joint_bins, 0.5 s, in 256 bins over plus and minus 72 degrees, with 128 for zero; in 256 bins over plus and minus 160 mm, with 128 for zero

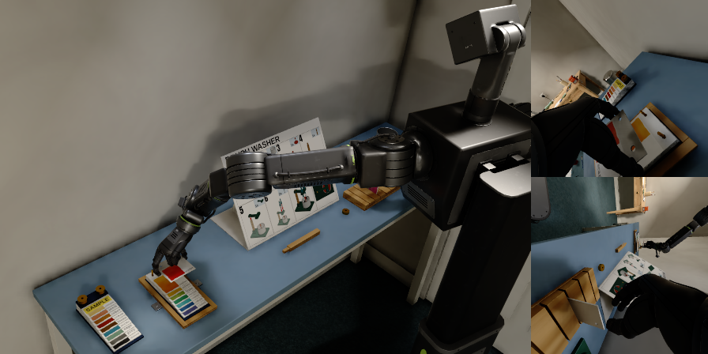R joints 35 60 -70 100 -68 21 58, 481 -184 118, 68 18 -71, -26 97 0, 19, tips 13 24 105, 20 55 105, 6 55 106, -8 33 56, -18 33 50. L joints 76 69 -125 74 -119 62 -51, 383 605 85, -4 -2 -100, 23 -97 1, 76, tips 13 5 104, 20 -84 105, 5 -83 105, -8 -35 48, -18 -34 44. Torso joints 861. Base. Camera -639 964 1157, 69 -43 -58, -48 -88 8

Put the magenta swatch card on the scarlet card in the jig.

128 128 128 128 128 128 128 60 128 128 128 128 128 128 128 128 128 128 128 128 128 128 128 118 124 135 120 127 125 127 194 128 128 128 128 128 128 128 128 128 128 128 128 128 128 128 129 128 128 128
